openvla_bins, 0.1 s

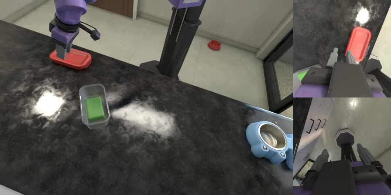R -93 -606 717, -13 57 81, -44 -77 47, 94. L -304 -167 607, -46 46 76, 19 -78 59, 30. Camera 1404, 13 -57 -81

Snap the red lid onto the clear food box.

128 128 128 128 128 128 255 120 126 140 127 135 133 81
